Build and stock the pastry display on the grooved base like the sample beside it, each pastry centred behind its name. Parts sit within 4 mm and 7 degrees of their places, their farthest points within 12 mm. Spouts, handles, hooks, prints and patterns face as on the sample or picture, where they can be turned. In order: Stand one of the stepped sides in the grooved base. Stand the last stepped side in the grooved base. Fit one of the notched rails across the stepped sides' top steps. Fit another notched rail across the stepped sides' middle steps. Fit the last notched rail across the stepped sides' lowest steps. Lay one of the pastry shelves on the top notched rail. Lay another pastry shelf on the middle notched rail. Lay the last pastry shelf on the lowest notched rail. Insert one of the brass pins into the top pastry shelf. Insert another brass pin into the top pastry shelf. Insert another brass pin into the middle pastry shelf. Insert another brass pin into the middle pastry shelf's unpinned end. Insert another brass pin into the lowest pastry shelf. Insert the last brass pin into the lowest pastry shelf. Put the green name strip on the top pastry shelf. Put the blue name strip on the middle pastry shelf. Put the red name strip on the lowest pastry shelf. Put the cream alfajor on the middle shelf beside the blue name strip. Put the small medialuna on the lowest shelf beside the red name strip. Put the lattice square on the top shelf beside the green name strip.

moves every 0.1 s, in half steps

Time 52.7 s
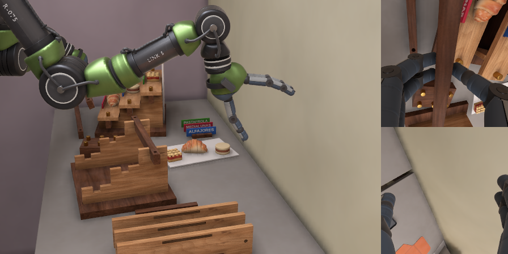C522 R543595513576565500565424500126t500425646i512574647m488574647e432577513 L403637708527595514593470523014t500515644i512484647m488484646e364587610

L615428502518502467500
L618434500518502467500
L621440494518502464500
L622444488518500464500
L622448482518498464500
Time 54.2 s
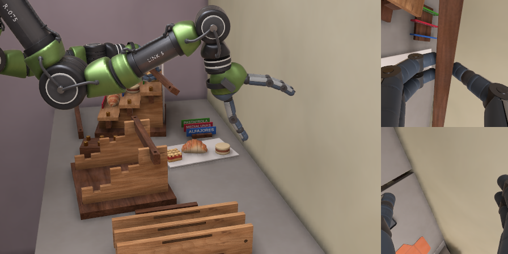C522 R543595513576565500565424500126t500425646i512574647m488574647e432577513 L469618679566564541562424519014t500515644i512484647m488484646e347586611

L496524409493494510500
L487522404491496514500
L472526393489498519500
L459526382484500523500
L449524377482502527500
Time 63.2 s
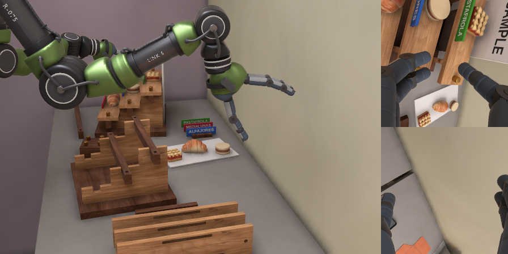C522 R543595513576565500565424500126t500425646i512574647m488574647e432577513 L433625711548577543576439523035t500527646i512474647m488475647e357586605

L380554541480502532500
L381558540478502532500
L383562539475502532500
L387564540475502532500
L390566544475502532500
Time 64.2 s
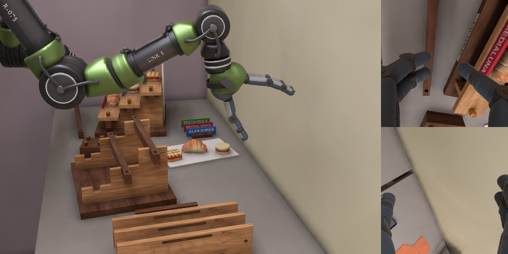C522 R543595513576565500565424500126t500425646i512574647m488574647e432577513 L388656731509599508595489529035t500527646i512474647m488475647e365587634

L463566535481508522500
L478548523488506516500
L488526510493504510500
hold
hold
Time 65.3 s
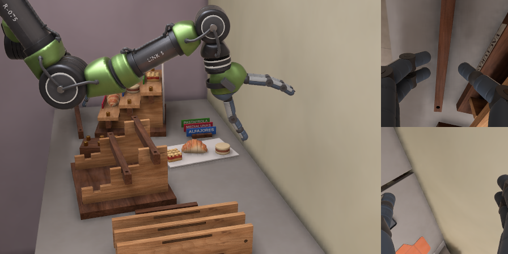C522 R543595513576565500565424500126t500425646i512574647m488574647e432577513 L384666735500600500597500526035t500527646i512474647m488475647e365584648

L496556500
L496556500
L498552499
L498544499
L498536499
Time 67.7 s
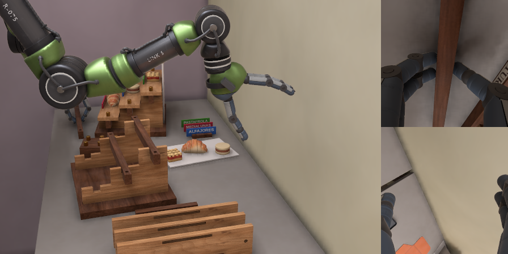C522 R543595513576565500565424500126t500425646i512574647m488574647e432577513 L384682735500600500597499526017t500517646i512483648m488483647e365581657

Lt500495498i500505498m500503499
Lt500486494i500511495m500509496
L498496499t500478490i500516493m500514494
L498482499t500477489i500518492m500516493
L498468499
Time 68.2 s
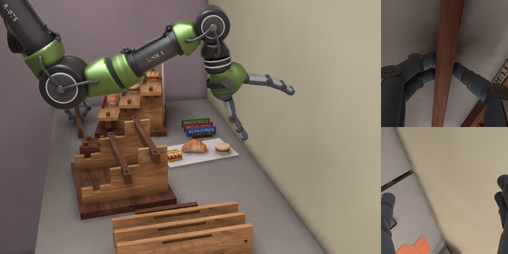C522 R543595514576565500565424500126t500425646i512574647m488574647e432577513 L384680735501600500597499526014t500515645i512484647m488484646e365581656

L499454497m500517493
L498446495
L497436492499502497500
L497430483498504495500
L501416470499506488500
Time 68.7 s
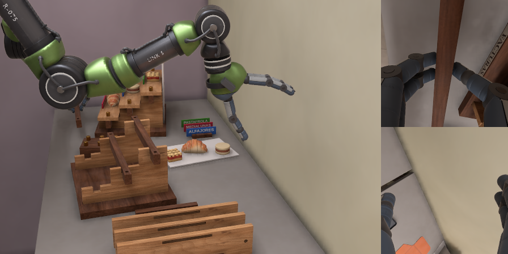C522 R543595513576565500565424500126t500425646i512574647m488574647e432577513 L384668733502600500597498525014t500515645i512484647m488484646e365584649

L508404453499506484500
L521396439503506481500
L535394433504504482500
L554398431505502480500
L569404436508500479500
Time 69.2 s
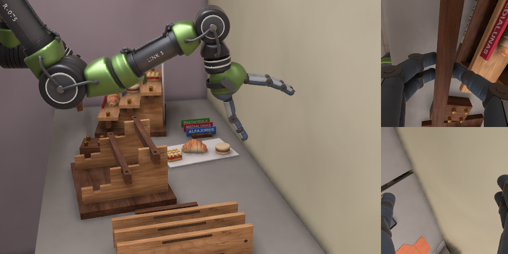C522 R543595513576565500565424500126t500425646i512574647m488574647e432577513 L391647721515599502596484521014t500515645i512484647m488484646e364587632

L583412440509500478500
L592418445511498478500
L598426450511498477500
L603432452511498477500
L608438457512498475500
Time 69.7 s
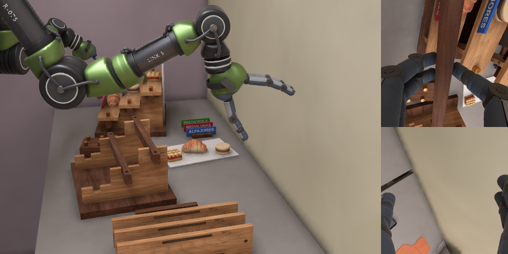C522 R543595513576565500565424500126t500425646i512574647m488574647e432577513 L412630710531595511592468521014t500515645i512484647m488484646e364588617

L612444457511498472500
L614450458511498472500
L617456457512498470500
L616464454512498470500t500479491i500519492
L618470451512498470500
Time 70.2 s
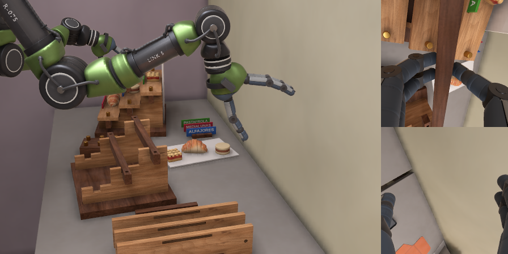C522 R543595513576565500565424500126t500425646i512574647m488574647e432577513 L437621701548585519584449518014t500515645i512485647m488484646e360587609

L616476445511500472500
L615482438511500472500
L608490428510500474500
L602498419510498476500
L592504407511496478500
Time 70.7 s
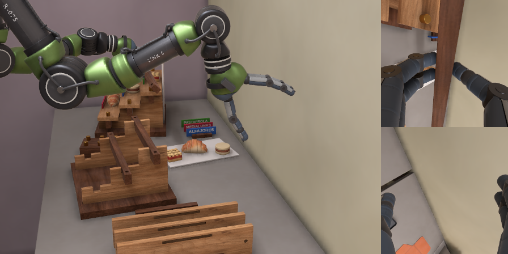C522 R543595513576565500565424500126t500425646i512574647m488574647e432577513 L462617687563573526573433514014t500515645i512484647m488484646e354587608

L579512396509496482500
L557520392509496486500
L537520396504494491500
L516522403503494495500
L502518410501494498500
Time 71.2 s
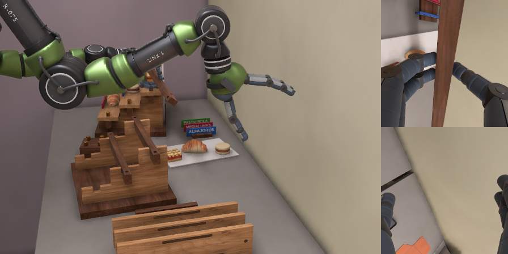C522 R543595513576565500565424500126t500425646i512574647m488574647e432577513 L472621665567567532567427514014t500515645i512484647m488484646e345585611

L487518413499496502500
L474518412496496505500
L457518406491496509500
L440522400489496514500
L428522396484496519500
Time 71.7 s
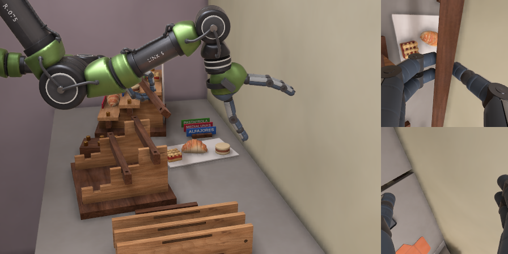C522 R543595513576565500565424500126t500425646i512574647m488574647e432577513 L465626645562572531570431519014t500515645i512484647m488484646e334583617

L419520396481498522500
L416516399477498524500t500480491m500518492
L412516402475500528500
L412518402475502532500
L412522402476504535500
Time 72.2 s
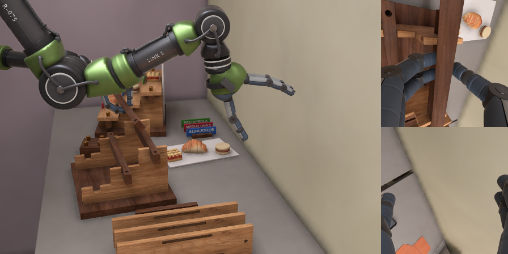C522 R543595513576565500565424500126t500425646i512574647m488574647e432577513 L446630624546587519581450530014t500515645i512485647m488484646e325578631

L417528402477506538500
L420534403478506540500
L427544404481508544500
L432554407484508546500
L445572413487506545500
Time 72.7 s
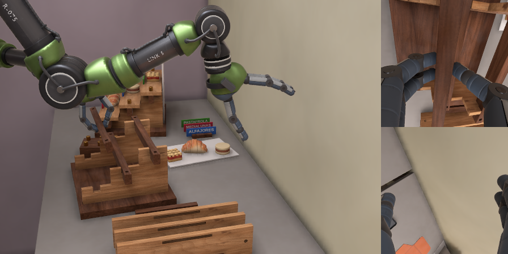C522 R543595513576565500565424500126t500425646i512574647m488574647e432577513 L430640603518598505594482530014t500515645i512485647m488484646e330579642

L456586421491504542500
L473596440491502536500
L486594460491502527500
L495578482
L499556493496500507500
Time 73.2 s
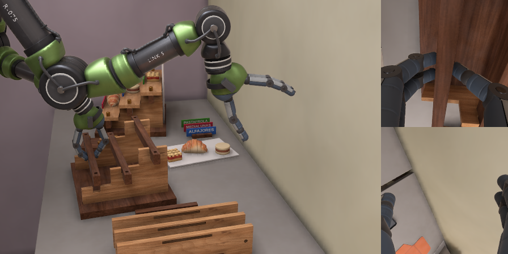C522 R543595513576565500565424500126t500425646i512574647m488574647e432577513 L425659593497600499596504529014t500515645i512485647m488484646e341583638

L499532497
hold
hold
hold
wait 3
L498500504
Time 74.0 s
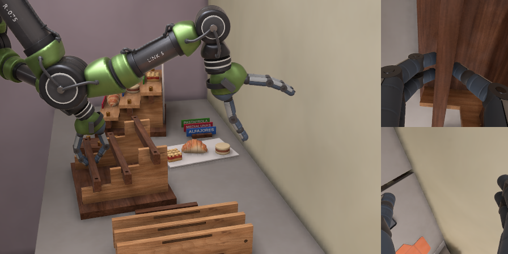C522 R543595513576565500565424500126t500425646i512574647m488574647e432577513 L425662593496600499596504529014t500515645i512485647m488484646e342584637

hold
hold
L497498501
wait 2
L496502498502498501500
L496508500504498502500t500481492
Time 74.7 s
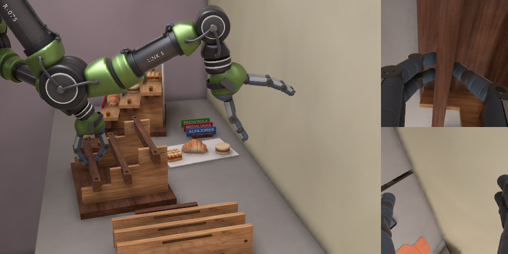C522 R543595513576565500565424500126t500425646i512574647m488574647e432577513 L424662593496600499595504529014t500516645i512485647m488484646e342584637

L496516498505498503500
L498520499
L498520499
L498518499
L497516501
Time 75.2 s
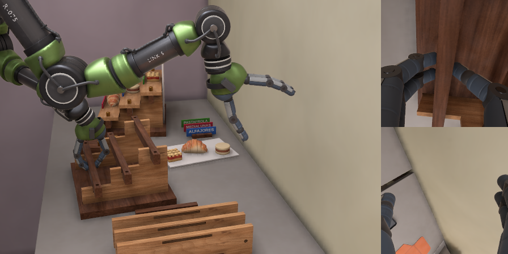C522 R543595513576565500565424500126t500425646i512574647m488574647e432577513 L424666593494600501595505530014t500516645i512485647m488484646e344584636

L497512501
L497510501
L498508499
L498508499
L499508502496500498500
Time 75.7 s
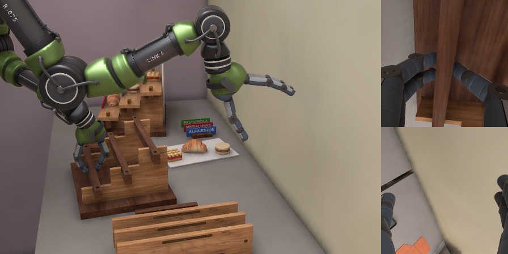C522 R543595513576565500565424500126t500425646i512574647m488574647e432577513 L424669593495600501595505530014t500516645i512485647m488484646e344585635

L499508502
L496508503495500497500
L497512501
L497516501
L497520501
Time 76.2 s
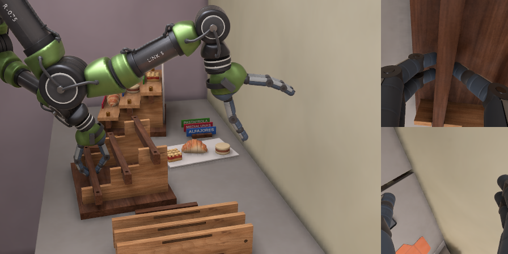C522 R543595513576565500565424500126t500425646i512574647m488574647e432577513 L424671593496600499595504530014t500516645i512485647m488484646e344584635

L497518501
L497514501
hold
L497502501
L497500501
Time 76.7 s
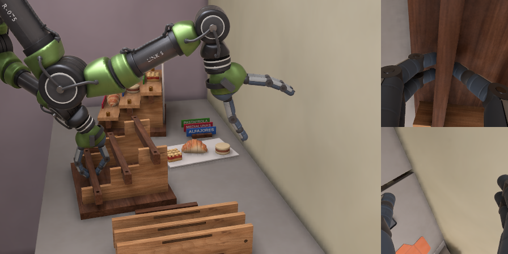C522 R543595513576565500565424500126t500425646i512574647m488574647e432577513 L424672593496600499595504530014t500516645i512485647m488485646e344584635

hold
L497500501
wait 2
Lt500490496i500510496m500509496
Lt500499500i500501500m500501500
Lt500501500i500499500m500499500
Lt500502500i500497500m500498500
Lt500503500i500497500m500497500
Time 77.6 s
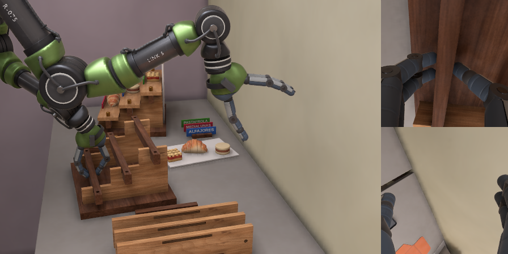C522 R543595513576565500565424500126t500425646i512574647m488574647e432577513 L424672593496600499595504530019t500518645i512483647m488483646e344584635

Lt500505500i500494500m500494500
Lt500506500m500496500
Lt500504500m500497500
hold
hold
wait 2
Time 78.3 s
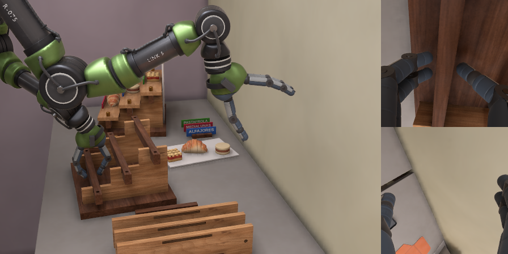C522 R543595513576565500565424500126t500425646i512574647m488574647e432577513 L424673593496600499595504530030t500524645i512477647m488477647e344584635

R496504498502502501500t500508500i500492500m500492500 L500484500
R493510496503504504500t500512500i500488500m500488500 L500466500
R490518493506508505500t500511500i500489500m500489500 L500442504501498498500
R487526489507512508500t500510499i500490499m500490499 L500424509498496495500
R485536486511516510500t500511500i500489500m500489500 L506406521495488488500
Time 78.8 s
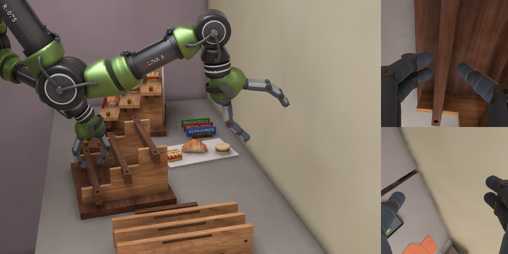C522 R542599512573568499568427494100t500440646i512558647m488558647e431577512 L425663594498600498595503531030t500524645i512477647m488477647e341584637

R481542484514518513500t500511500i500489500m500489500 L510394534491482482500
R479546483515522514500t500512500i500488500m500488500 L523388545490478475500
R477550484514522516500t500511500i500489500m500489500 L533388552489476472500
R475550483514524516500t500511500i500489500m500489500 L540388555488474470500
R474552481516524517500t500511500i500488500m500488500 L539388557488472470500
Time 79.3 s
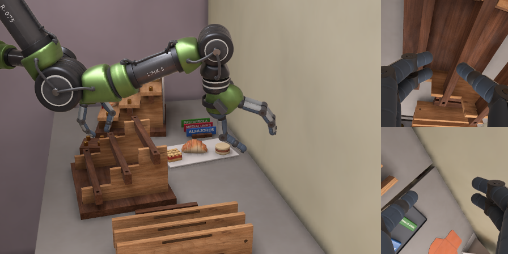C522 R537609508565576496573436475066t500458646i512541647m488541647e430577510 L431639604517598491588490547030t500524645i512477647m488477647e330580638

R474550481516524517500t500512500i500488500m500488500 L537386556488472470500
R473548482516524517500t500512500i500488500m500488500 L535388555488472470500
R470546483514524516500t500512500i500488500m500488500 L533396552490476471500
R470544483514524518500t500503499i500497499m500497499 L529410545491478473500
R469544485514524518500t500511497i500492498m500492498 L521430535493484479500
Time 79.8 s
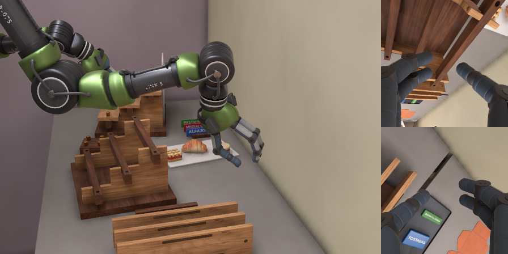C522 R531620504554584494574449455037t500472645i512527646m488527646e429578508 L439617615538592488574478564030t500524645i512477647m488477647e322577632

R471542486514524518500t500502500i500498500m500498500 L515450525495488487500
R469542485514524516500t500509498i500493499m500493499 L506470514497494492500
R469542487514524518500t500500501i500499501m500499501
R467540486514524518500t500504499i500497499m500497499
R467538486514524518500t500510497i500492498m500492498
